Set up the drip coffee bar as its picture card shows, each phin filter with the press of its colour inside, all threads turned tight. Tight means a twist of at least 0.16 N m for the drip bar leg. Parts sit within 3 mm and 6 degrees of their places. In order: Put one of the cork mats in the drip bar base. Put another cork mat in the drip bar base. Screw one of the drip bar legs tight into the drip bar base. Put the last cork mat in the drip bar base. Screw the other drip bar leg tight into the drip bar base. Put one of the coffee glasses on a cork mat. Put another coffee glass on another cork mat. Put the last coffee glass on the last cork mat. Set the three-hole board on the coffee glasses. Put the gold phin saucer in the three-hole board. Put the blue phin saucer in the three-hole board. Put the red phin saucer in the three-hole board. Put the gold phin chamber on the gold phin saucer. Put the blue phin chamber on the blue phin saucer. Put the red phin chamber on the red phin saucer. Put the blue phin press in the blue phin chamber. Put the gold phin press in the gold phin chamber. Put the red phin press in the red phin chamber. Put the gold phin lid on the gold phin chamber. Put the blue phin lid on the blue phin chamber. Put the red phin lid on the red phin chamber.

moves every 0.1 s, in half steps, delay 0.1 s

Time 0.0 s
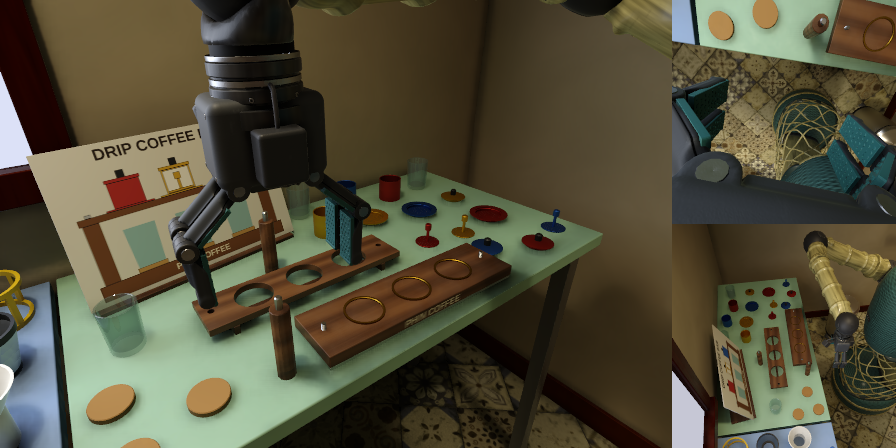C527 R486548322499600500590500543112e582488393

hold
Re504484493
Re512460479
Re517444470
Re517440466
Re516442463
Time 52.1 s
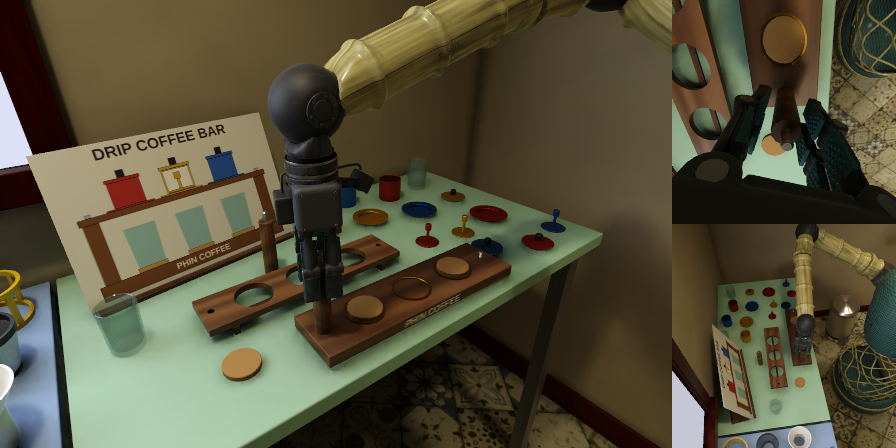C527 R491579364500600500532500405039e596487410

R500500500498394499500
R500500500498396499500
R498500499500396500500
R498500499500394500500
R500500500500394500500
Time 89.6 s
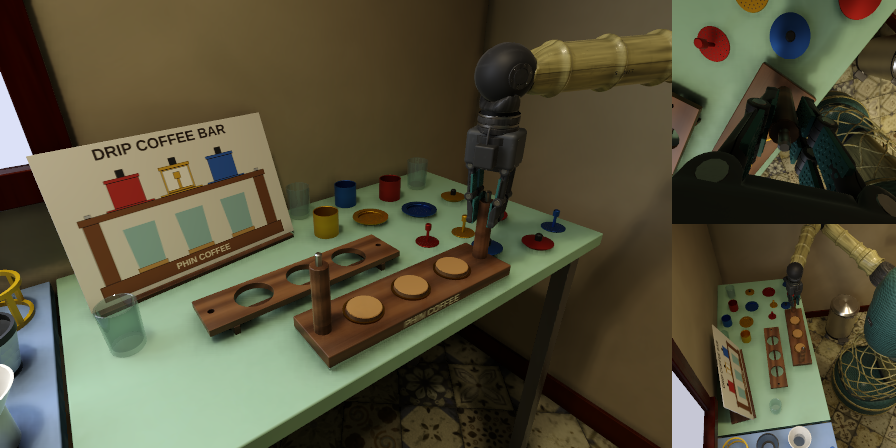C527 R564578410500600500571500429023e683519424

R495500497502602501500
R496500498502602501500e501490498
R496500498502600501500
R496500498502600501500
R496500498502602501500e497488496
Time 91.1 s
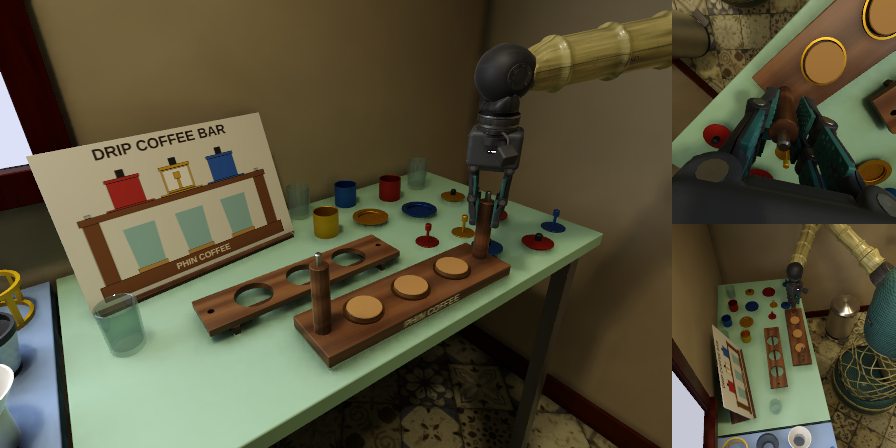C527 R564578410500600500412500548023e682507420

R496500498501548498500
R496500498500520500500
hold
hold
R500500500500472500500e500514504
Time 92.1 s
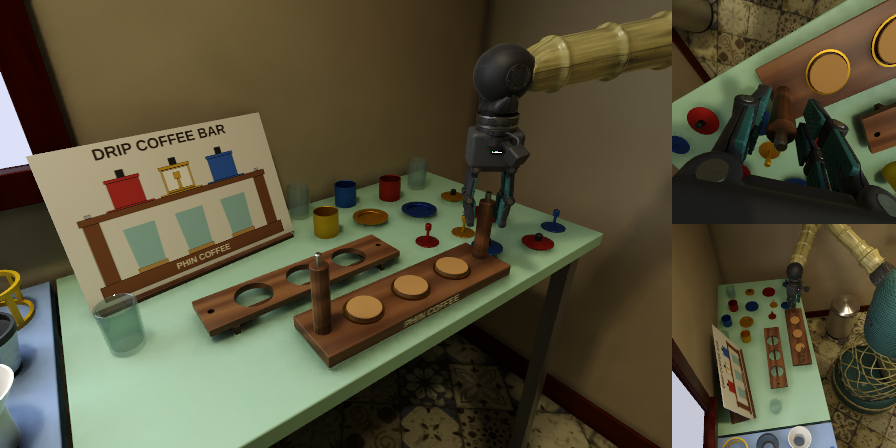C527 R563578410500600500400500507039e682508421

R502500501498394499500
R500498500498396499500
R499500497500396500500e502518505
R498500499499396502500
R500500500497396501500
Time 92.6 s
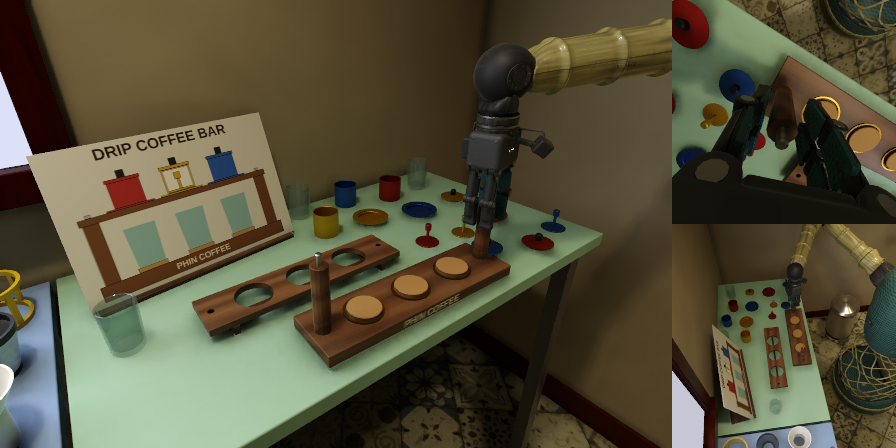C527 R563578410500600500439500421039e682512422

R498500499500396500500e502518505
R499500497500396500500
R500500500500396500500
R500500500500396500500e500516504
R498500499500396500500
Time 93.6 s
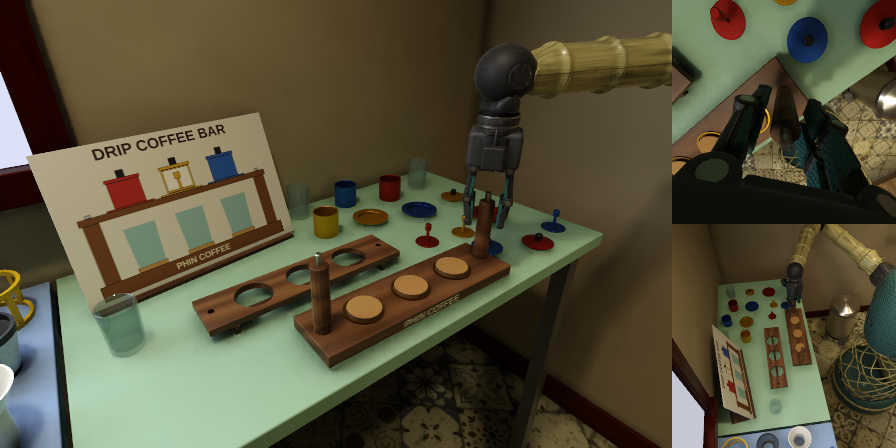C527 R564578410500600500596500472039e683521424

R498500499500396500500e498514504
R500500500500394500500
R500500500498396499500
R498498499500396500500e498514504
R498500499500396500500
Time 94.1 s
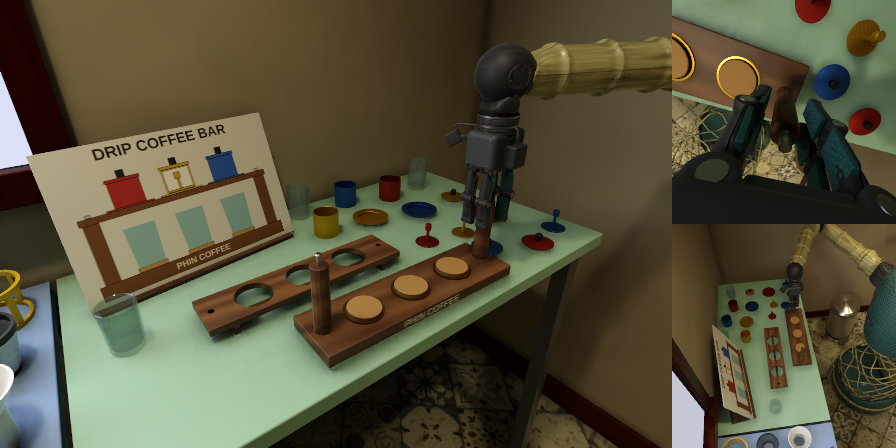C527 R563578410500600500576500564039e682523425

R500500500500396500500
R500498500500412500500
R501500498500452500500
hold
hold
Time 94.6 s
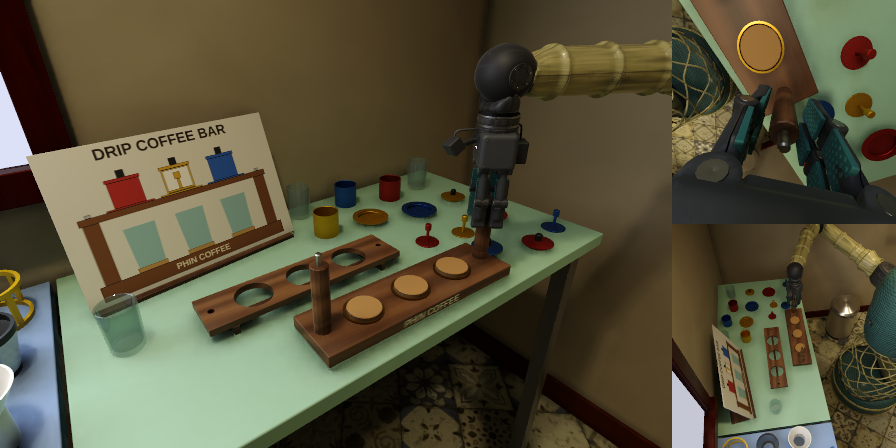C527 R564579410500600500517500599039e682526426

R498500499500500500500
hold
hold
R500498500500500500461
hold
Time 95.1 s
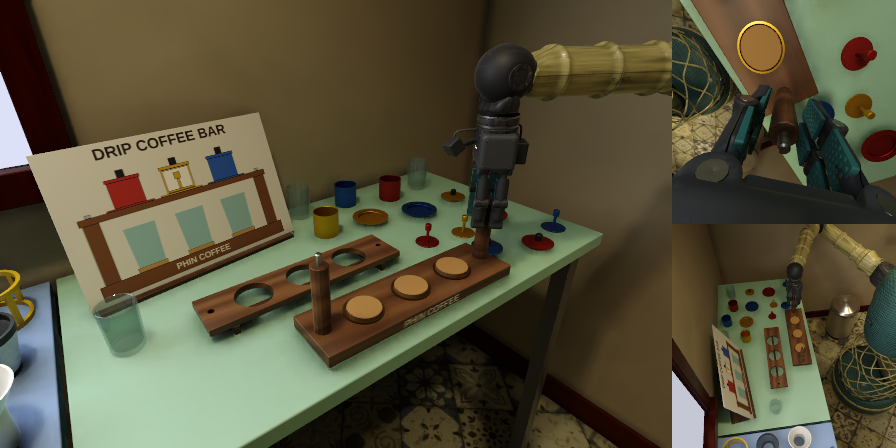C527 R563579410500600500517500599039e682526426

hold
hold
R499500497
hold
R499500497500516500500
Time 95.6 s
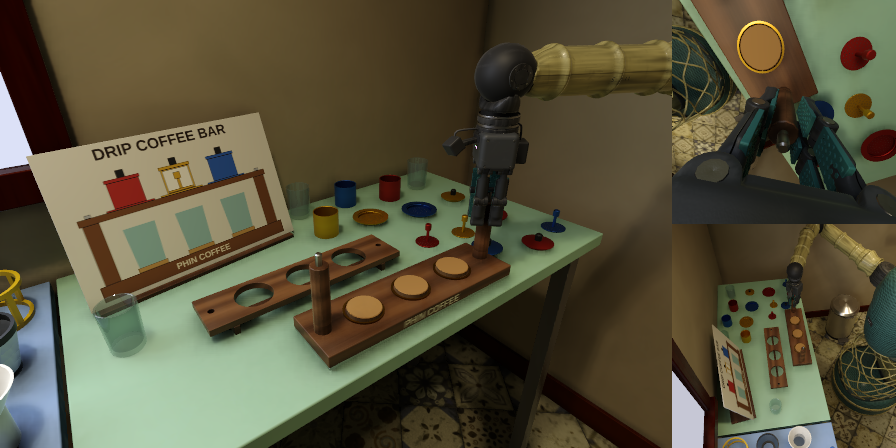C527 R563578410500600500517500599024e682526426

R499500497500554500500e500500500
R499500497500588500500
R499500497500602500500
R499500497500602500500e499490497
R499500497500602500500
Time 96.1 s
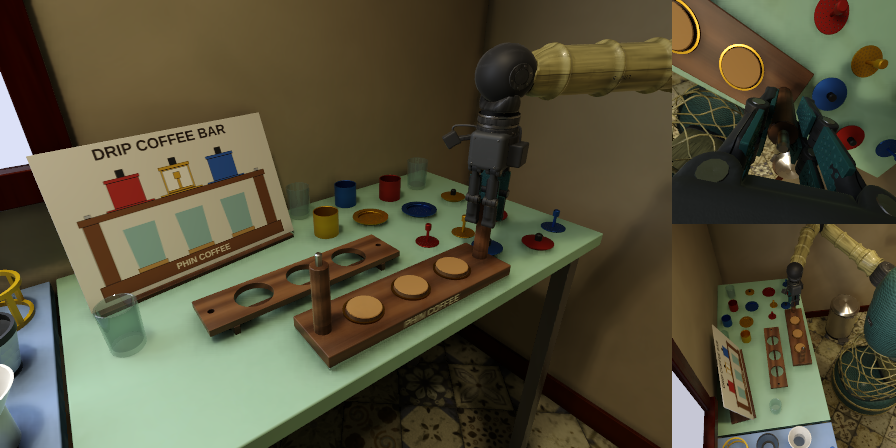C527 R564578410499600500573500569024e683524425

R497500496500602500500
R497500496501604498500e498488499
R497500496500604500500
R497500496500602500500
R496500496500602500500e496488498
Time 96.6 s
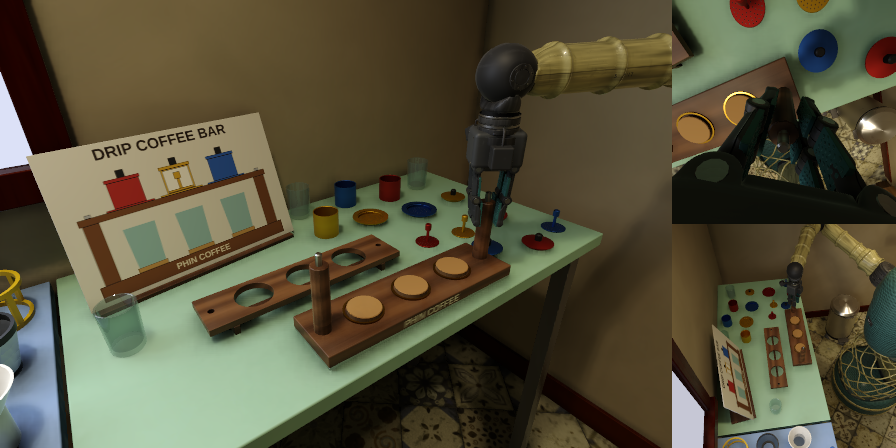C527 R564578411500600500598500481024e683521424

R494500495500602500500
R494500495500602500500
R493500496500604500500e496492500
R493500496499604502500
R493500496501602503500
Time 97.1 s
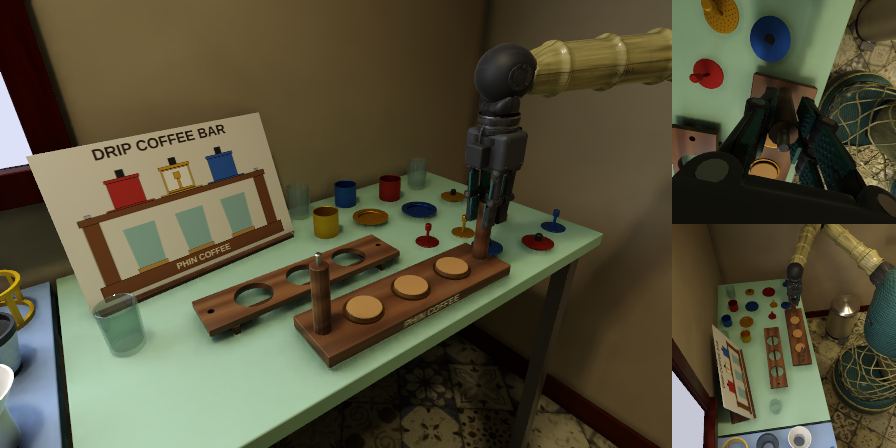C527 R564579410501600501550500413024e682518424

R493500496501602503500
R492500498501604503500e497488496
R492500498502604501500e498492499
R494500499502602501500
R494500499504602502500
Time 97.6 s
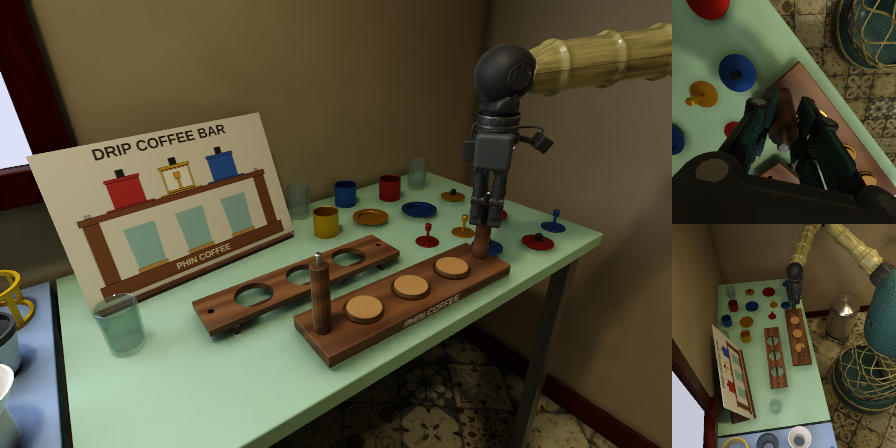C527 R564579410501600499450500414024e682515423

R494500499504604502500
R496500500503602499500e497484496
R495500502503602499500
R495500502503604499500
R496500500503604499500e496482496
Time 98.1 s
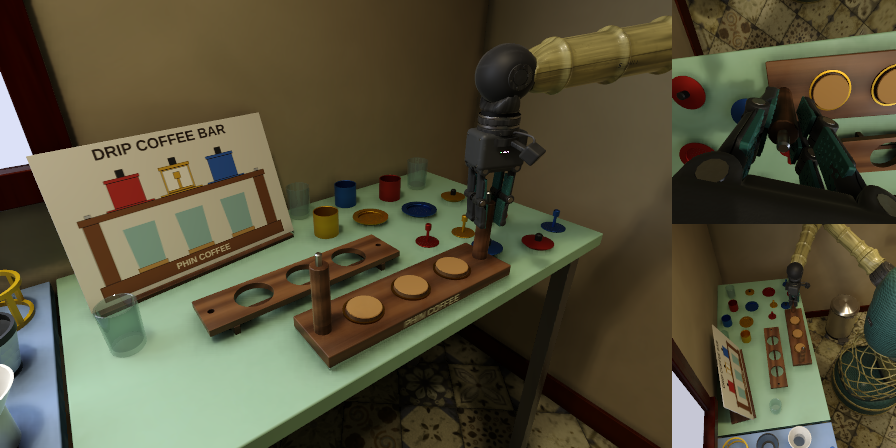C527 R564579410500600499400500491024e683511421

R497500501503602499500
R497500501501598498500
R497500501501588498515e493484496
R497500501501554498500
R498500499501520498500
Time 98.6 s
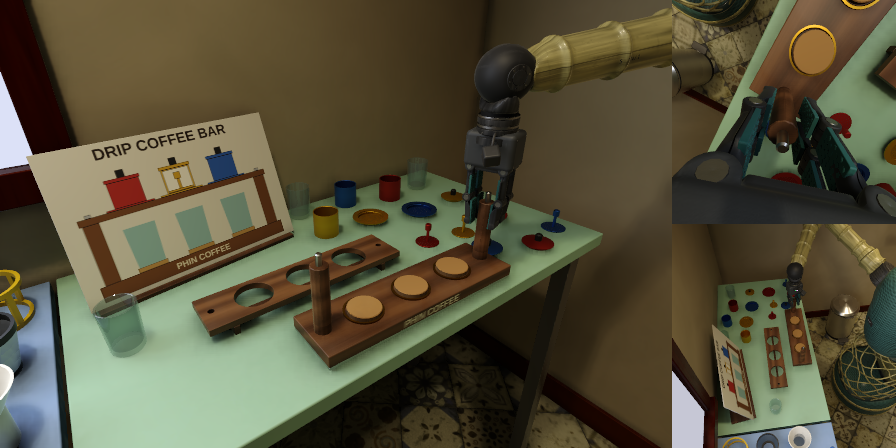C527 R563579410500600500428500569038e682506420

R498500499500504500500
R500498500500496500500
R500500500500460500500
R499500497500420500500
R499500497500400500500e501520507
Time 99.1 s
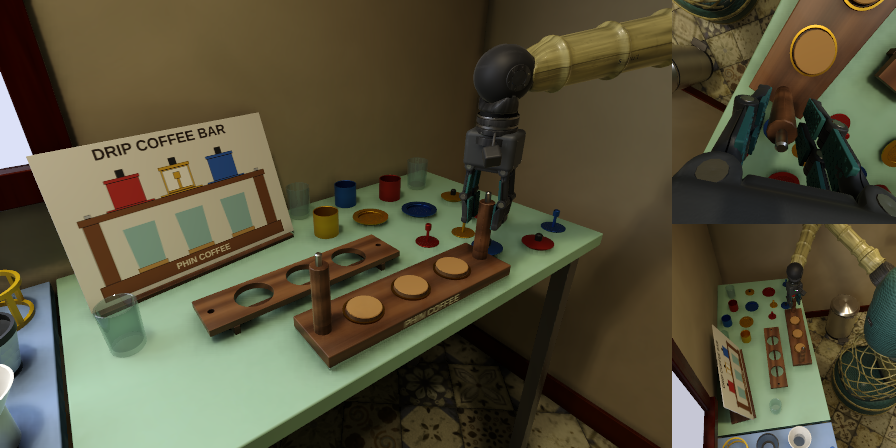C527 R563579410500600500418500557039e682506420

R500500500500394500500
R502500501498394499500
R500500500498396499500e504520506
R498500499500396500500
R500500500500396500500
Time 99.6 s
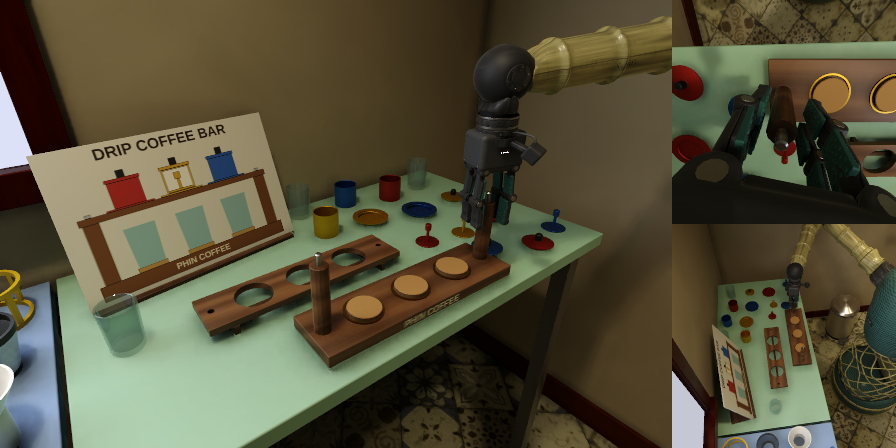C527 R563579410500600500407500463039e682511422

R500498500500394500500e500516504
R498498499500394500500
R498500499498396499500
R498500499498396499500e502518505
R501500498500394500500
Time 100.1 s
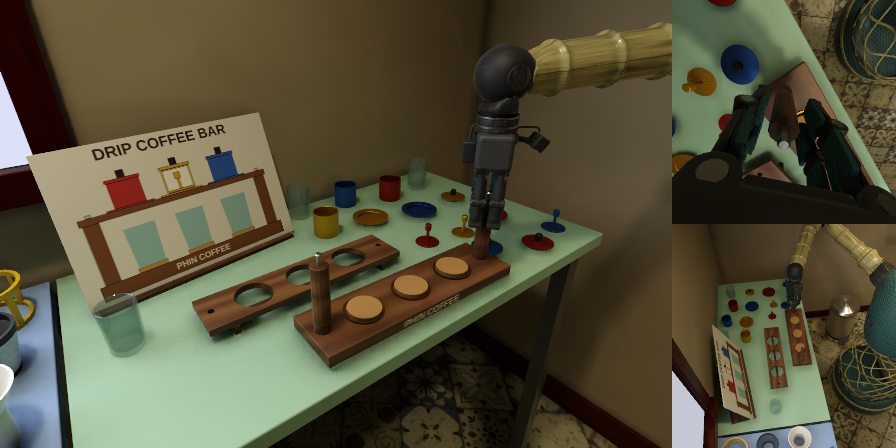C527 R563579410500600500479500402039e682514423

R501500498500394500500
R498500499498396499500
R498500499498396499500e502518505
R500500500500394500500
R500500500500394500500
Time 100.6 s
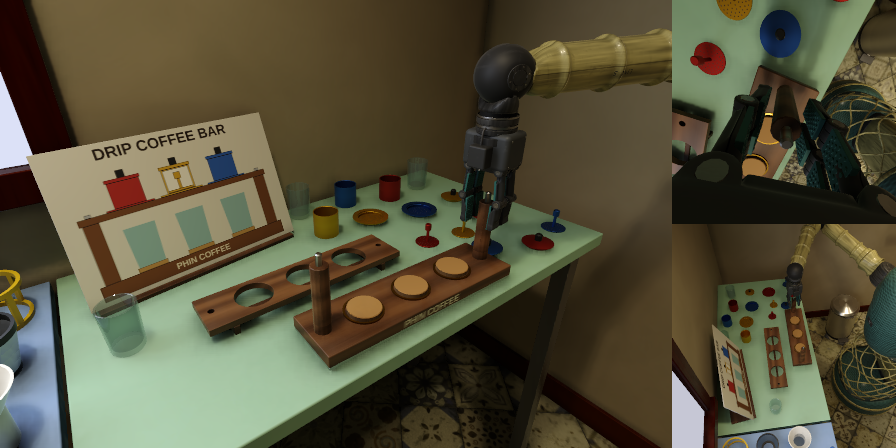C527 R563579410500600500570500429039e682519424

R498498499498396499500
R498500499498396499500e500516504
R501500498500396500500
R500500500500396500500
R500500500500396500500e498516504
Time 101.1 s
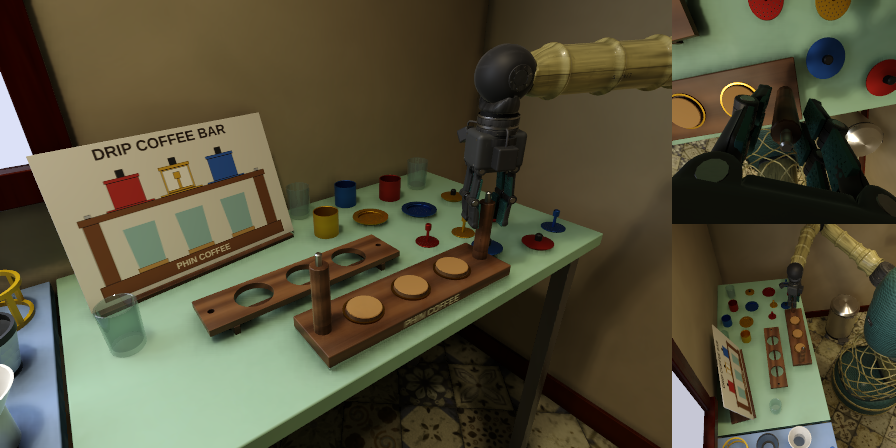C527 R564579410500600500598500519039e682522425

R498500499498394499500
R500500500498394499500
R500500500500396500500
R499498497500396500500e503516504
R499498497500422500500
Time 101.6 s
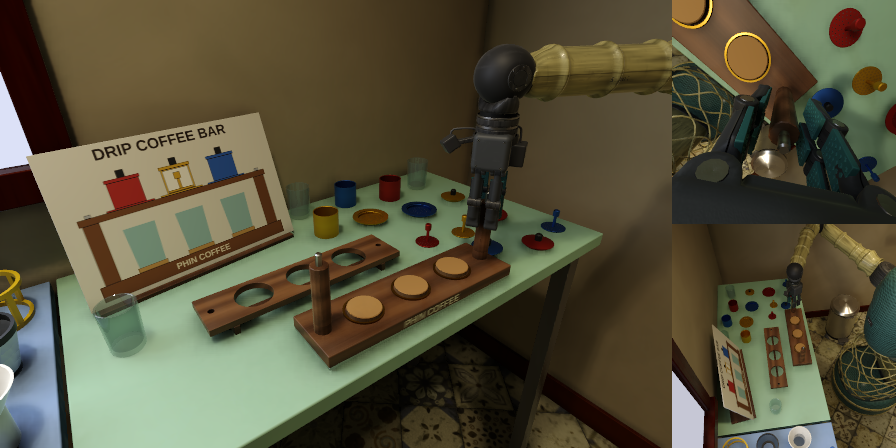C527 R563579410500600500538500592039e682525426

R500502500500464500500
hold
hold
R498498499500502500461
hold
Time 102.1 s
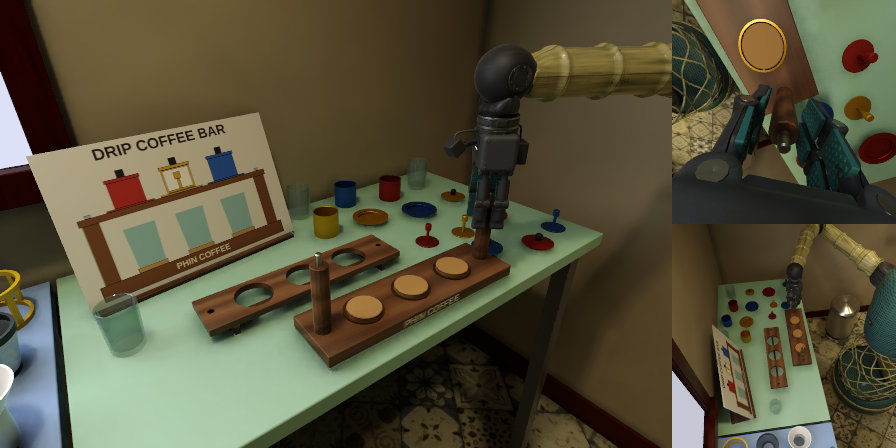C527 R564579410500600500513500599039e682527426

hold
hold
hold
R501500498500526500500
R501500498500566500500
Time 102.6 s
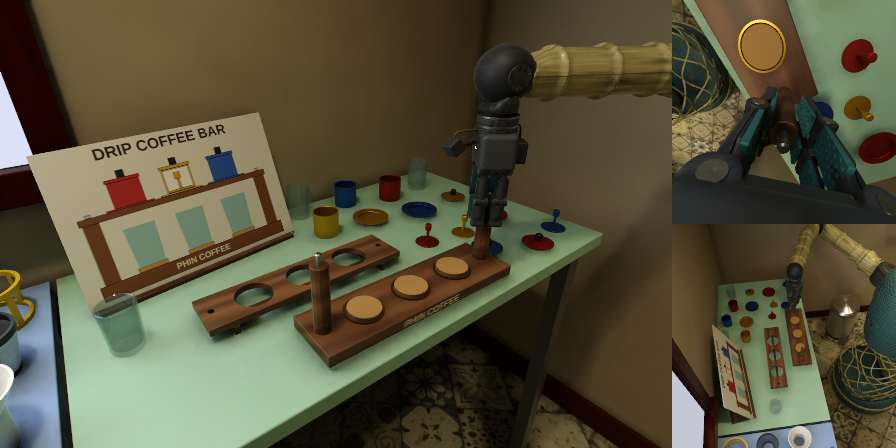C527 R563579410500600500516500599024e682527426

R499500497500594500500
R499500497500602500500e501492498
R499500497500602500500
R499500497500602500500
R498500495500602500500e499488497
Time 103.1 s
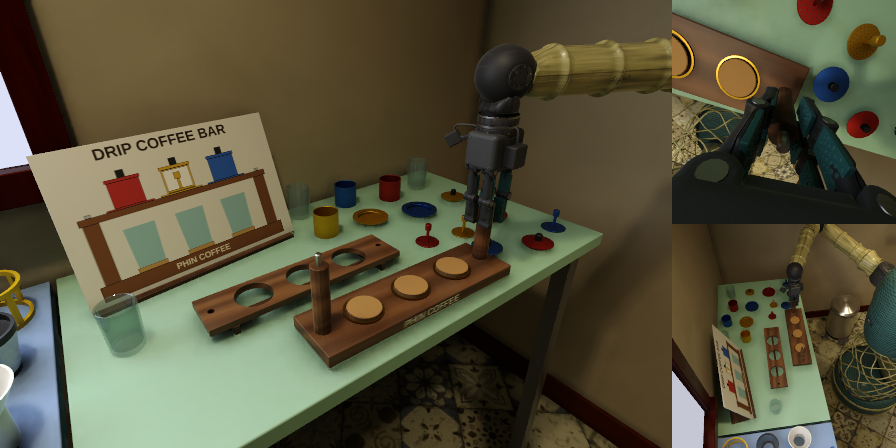C527 R564579411500600500581500559024e683524425

R498500495500602500500
R496500496500602500500e496488498
R496500496500602500500
R496500496500604500500e494492499
R494500495500604500500
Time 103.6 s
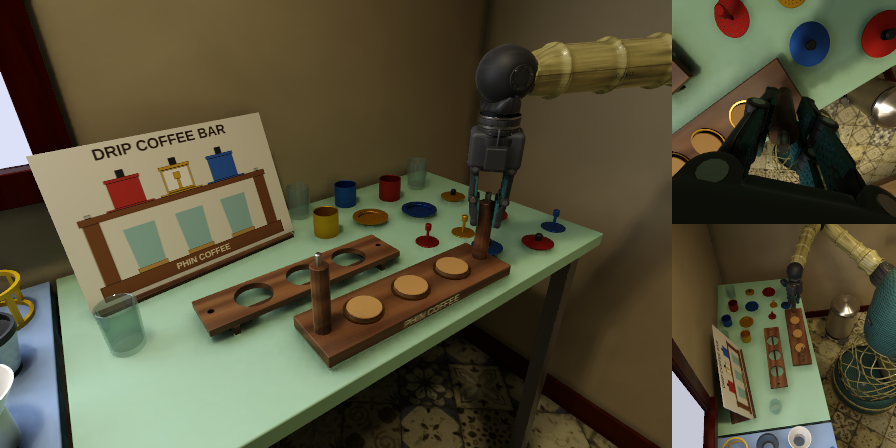C527 R564579411500600500592500460024e683521424

R494500495500602500500
R493500496500602500500
R493500496499602502500e496492498
R493500496501602503500e498496499
R493500496501602503500
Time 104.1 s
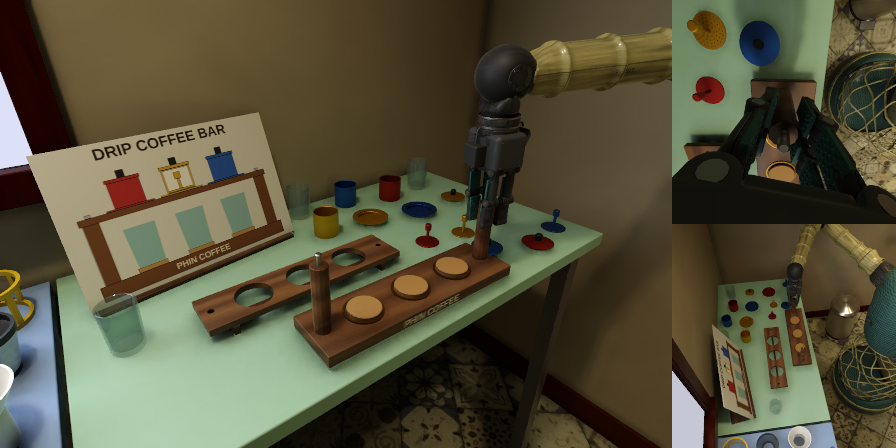C527 R564579410501600500521500402024e683517424

R492500498501602503500
R494500499502604501500
R494500499502604501500e497486496
R494500499504602502500
R493500501504602502500
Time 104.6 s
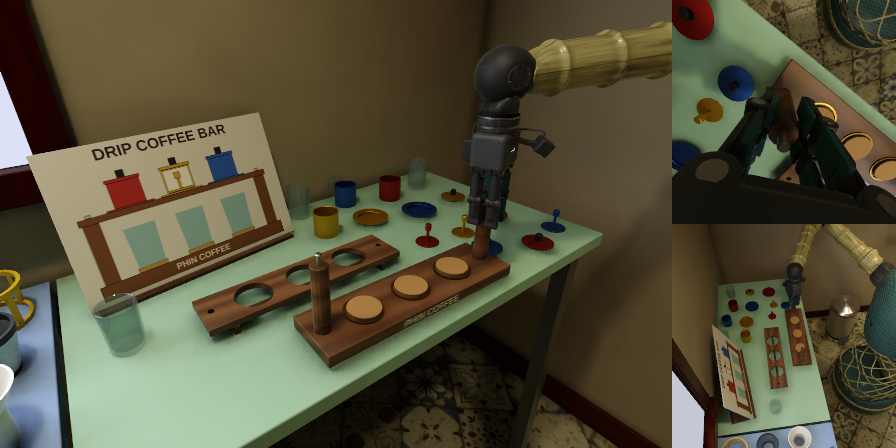C527 R564579410501600499432500426024e683514423

R495500502503602499500e495486497
R495500502503602499500
R496500500502602501500
R496500500502604501500
R496500498502606501500e498484495
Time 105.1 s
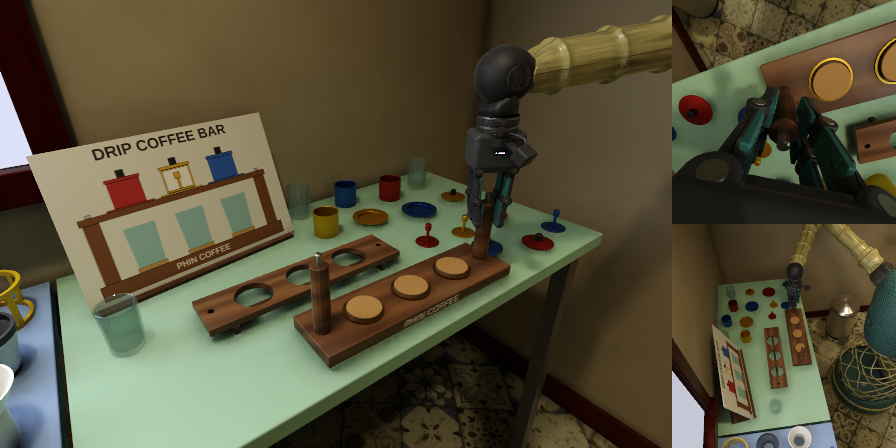C527 R564579410500600500401500511024e682509421

R496500498500606500500
R496500498500596500500
R496500498500560500500
hold
R496500498500506500500
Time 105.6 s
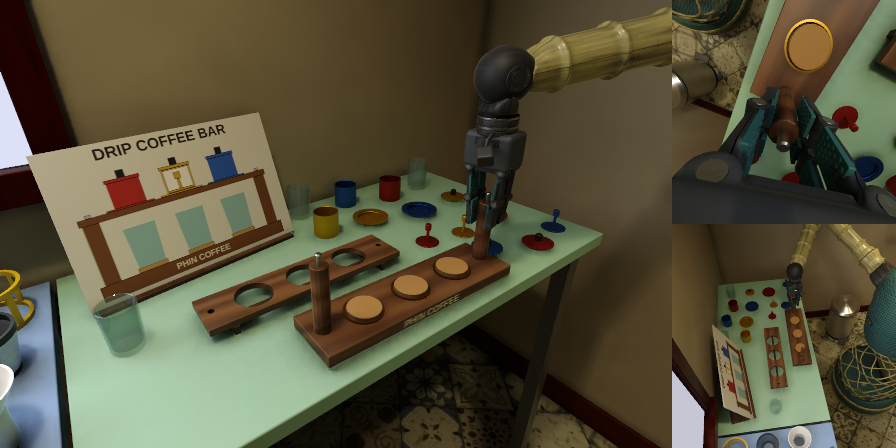C527 R564579410500600500433500574023e682505420

hold
hold
R496500498500502500519
hold
hold
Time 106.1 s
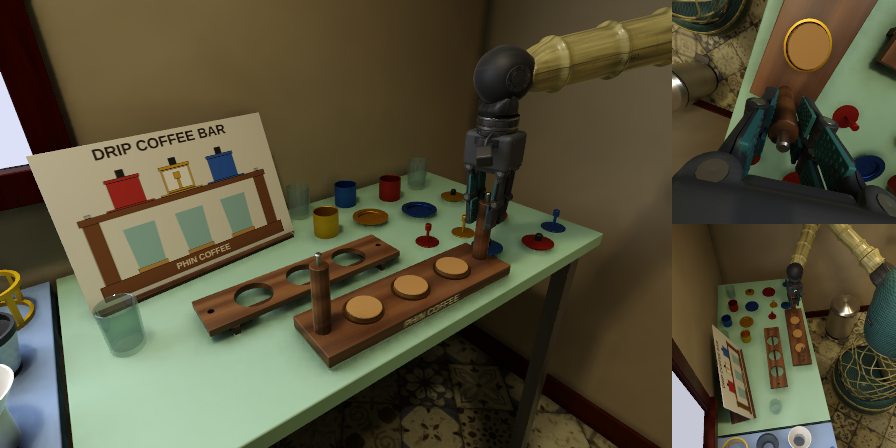C527 R564579410500600500434500575031e682505420

hold
hold
hold
R500474500e505500498
R500450500
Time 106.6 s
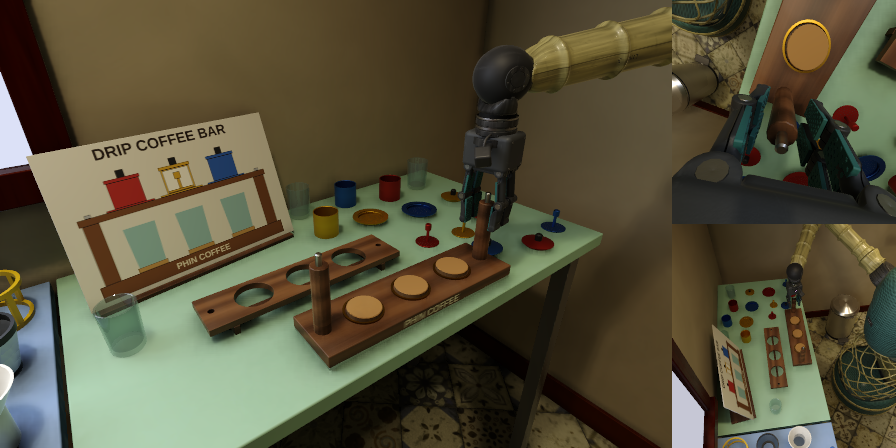C527 R563579410500600500434500575042e681505420

R500428500
R498422504500496500503
R496438527500484500500
R494462557500468500507
R492488585498450499500e492520512
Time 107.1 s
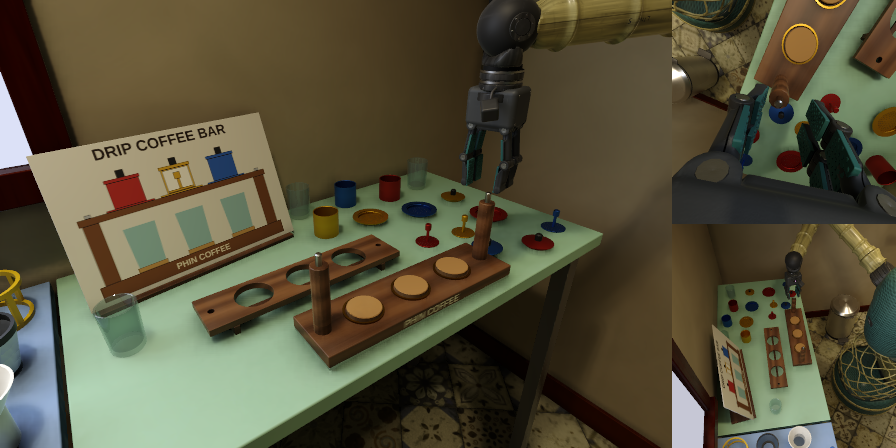C527 R563561414500600500428500570048e683500417

R489506599500438500505e487530518
R490514606500428500500e484532519
R490514606500420500506e480528517
R489514604502416501500e476526517
R489514599502416501506e476526517
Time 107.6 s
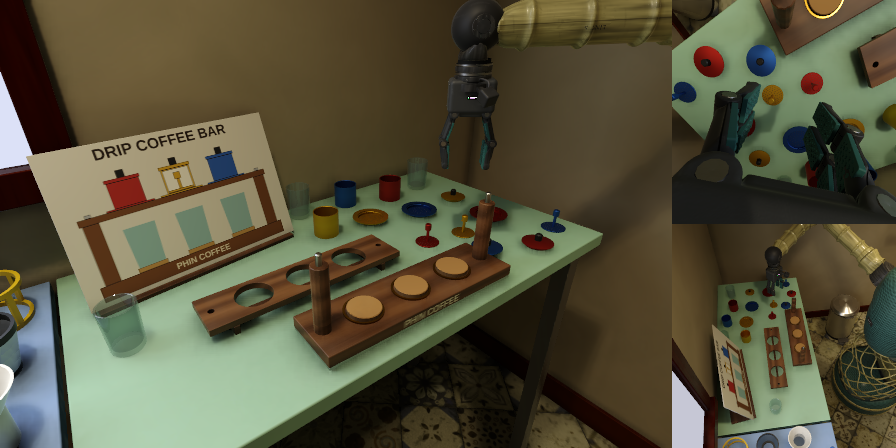C527 R561563441500600499401500513061e679507421

R491514596502416501500
R490514593502416501500
R491512591502416501506
R492512589502418501500
R492512589502418501500
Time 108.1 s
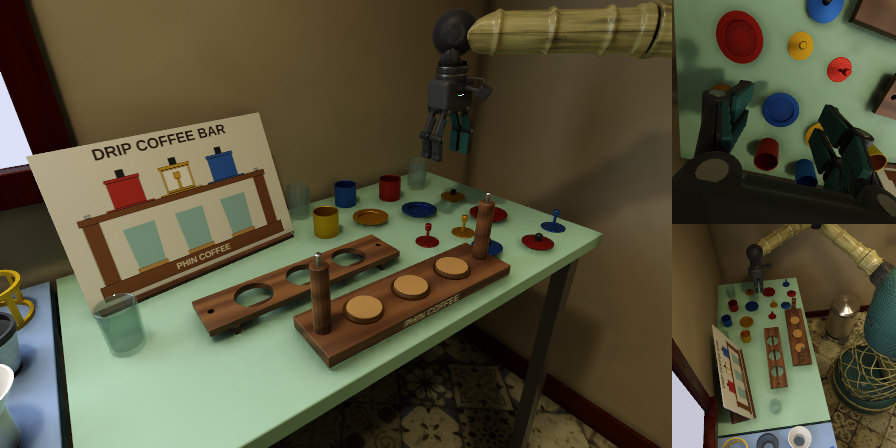C527 R559566465500600499416500445074e671512426

R490512589502418501500
R491514591502420501500e457524515
R489514595502420501500e453528515
R491514600502420501503
R487514603502424501500
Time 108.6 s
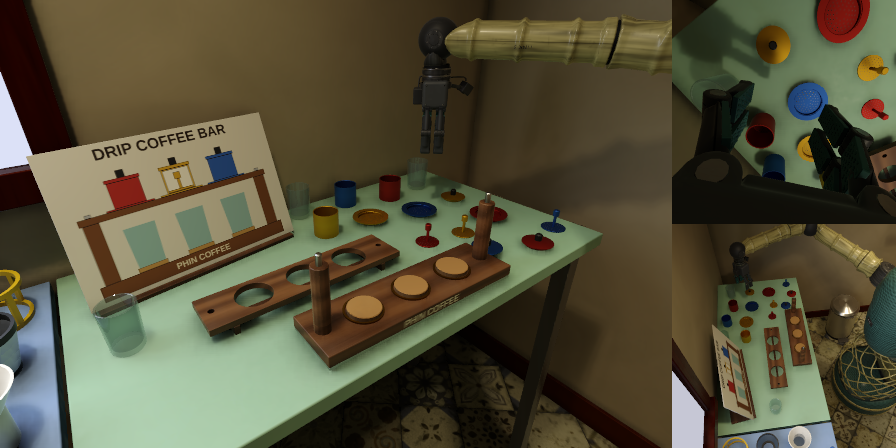C527 R556569492500600499485499401073e660518430

R489516604502430501500
R490522593504442502500
R491530578504454502500
R494534548504472500500
R497532521503488499500
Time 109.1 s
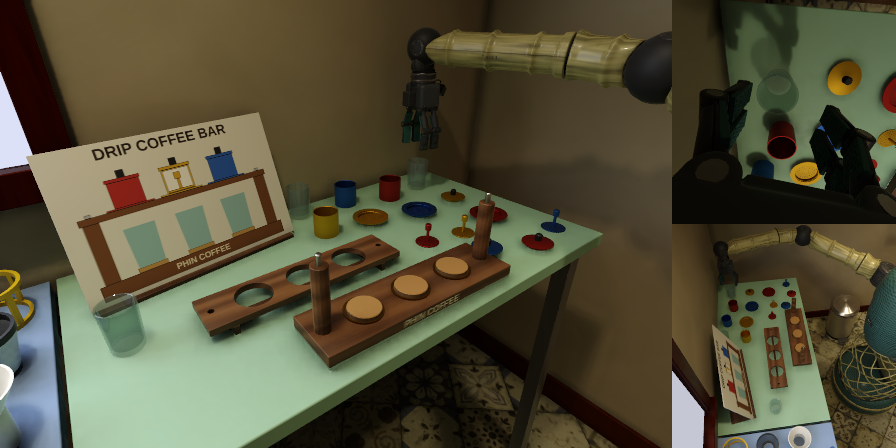C527 R554575517499600499538499408076e641524432

R498520504
hold
R498500499
hold
R501500498502500501493
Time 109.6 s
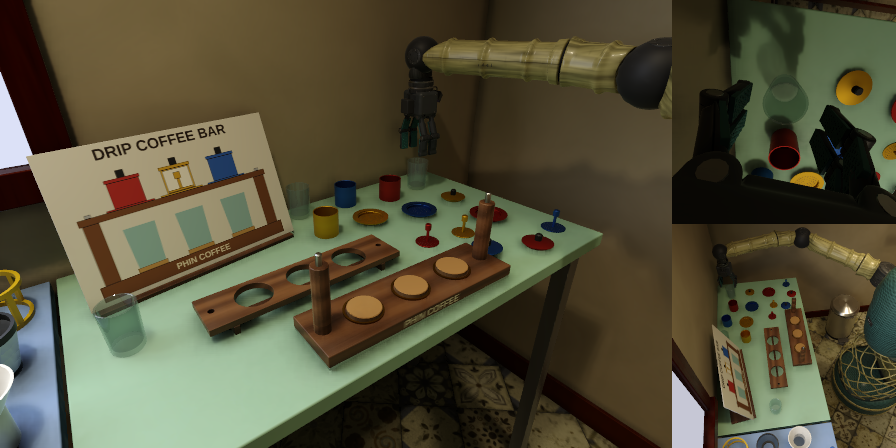C527 R554579518500600500541500409076e638526433

R503512499
R504530500
R503542499
R501542498
R501534498
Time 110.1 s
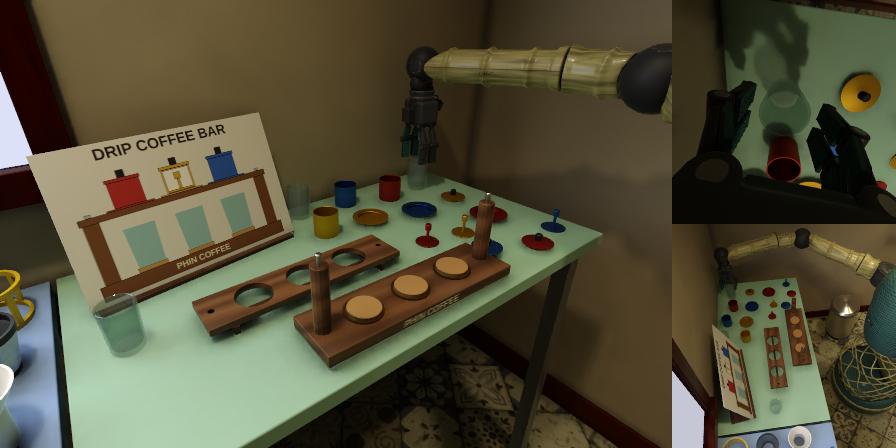C527 R555585518500600500541501409069e640528433

R501526498
R500516500
R500506500
hold
R499500497500500500480
